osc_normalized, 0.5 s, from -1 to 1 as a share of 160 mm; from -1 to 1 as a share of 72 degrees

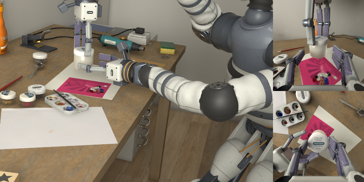R 449 -340 132, -1 0 -100, -9 -100 0, 63. L 433 -305 89, 37 -92 -11, -93 -38 1, 84. Camera 919 773 478, -48 -79 -37, -87 49 10

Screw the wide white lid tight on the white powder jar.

[0.129, -0.215, -0.189, 0.001, -0.007, -0.457, 0.11, -0.202, 0.496, 0.160, 0.000, 0.000, 0.000, -0.40]
